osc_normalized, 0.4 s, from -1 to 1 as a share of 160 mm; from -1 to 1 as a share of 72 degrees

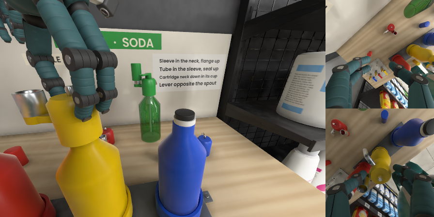R 343 110 259, 0 1 -100, -48 -88 -1, 59, tips 0 -38 145, 12 37 147, -12 38 147. L 517 335 361, -1 0 -100, -50 -87 0, 40, tips 0 29 145, 12 -28 146, -12 -28 146. Base. Camera 201 -1 302, 93 -1 -37, -1 -100 0

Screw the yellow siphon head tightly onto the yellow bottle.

[0.001, 0.001, -0.066, 0.000, 0.000, 0.000, 0.56, 0.000, 0.129, -0.040, 0.000, -0.099, -0.027, 0.000, -0.098, -0.027, 0.000, 0.000, 0.000, 0.000, 0.000, 0.000, 0.36, 0.000, 0.000, 0.000, 0.000, 0.000, 0.000, 0.000, 0.000, 0.000, 0.000, 0.000, 0.000]
